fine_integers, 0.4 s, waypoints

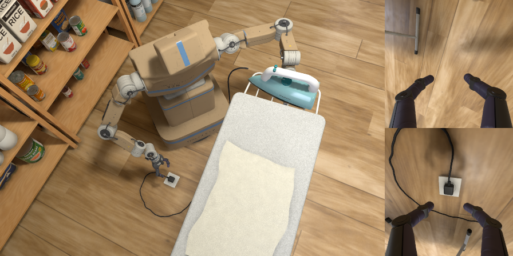R 395 -308 146, 33 10 -94, -64 75 -14, 59, tips 0 -38 146, 0 38 147. L 416 470 442, 26 -9 -96, -84 46 -27, 60, tips 0 39 146, 0 -38 147. Camera 1020 -180 2013, -40 7 -91, 40 91 -10
39496,-30848,14575,-9961,26094,-291,5939,0,-3846,14605,0,3752,14703,41584,46957,44185,-15128,25286,-3215,6017,0,3863,14614,0,-3815,14664

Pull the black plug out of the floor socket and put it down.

39664,-30777,13508,-9961,26102,-272,5825,0,-3823,14602,0,3652,14703,41568,46940,44010,-15140,25295,-3224,5994,0,3907,14626,0,-3780,14660
